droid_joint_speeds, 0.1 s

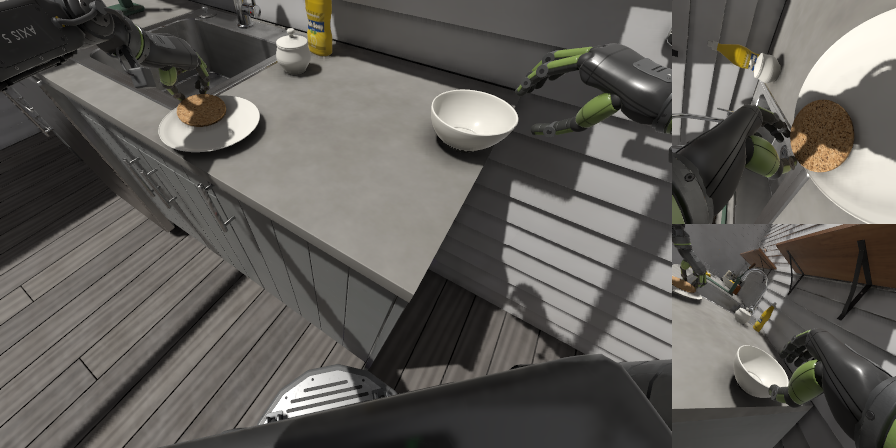R joints 97 111 -81 128 99 -27 -2, 413 -374 120, 61 20 -77, 73 25 64, 46, tips 15 17 124, 21 77 125, 4 78 125, -12 78 122, -27 80 109. L joints 109 24 -122 47 -46 39 125, 732 193 36, 40 16 -90, -53 84 -9, 30, tips 15 -25 125, 23 -69 125, 7 -69 125, -10 -40 66, -21 -39 60. Torso joints 293. Camera 94 -15 342, 59 -11 -80, -18 -98 0

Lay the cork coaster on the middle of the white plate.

[0.00, 0.00, 0.00, 0.00, 0.00, 0.00, 0.00, 0.52, 0.000, 0.000, 0.000, 0.000, 0.000, 0.000, 0.000, 0.000, 0.000, 0.000, 0.000, 0.000, 0.000, 0.000, 0.000, 0.11, 0.08, -0.12, 0.32, -0.08, -0.16, 0.20, 0.69, 0.000, 0.000, 0.000, 0.000, 0.000, 0.000, 0.000, 0.000, 0.000, 0.000, 0.000, 0.000, 0.000, 0.000, 0.000, 0.000]
